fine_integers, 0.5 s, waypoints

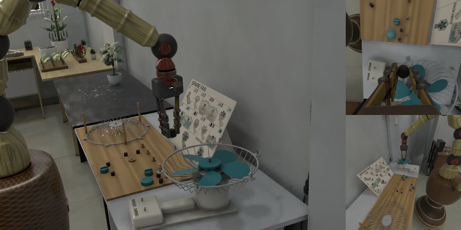R 573 -119 977, 0 1 -100, 99 16 0, 28. Base. Camera 207 -1337 1476, 28 90 -33, 94 -32 -8
57350,-11914,97685,-20297,-23841,-110,2841,0,0,0

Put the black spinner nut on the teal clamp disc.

64461,-23646,96622,-11743,-29135,-142,7,4,-13,-1
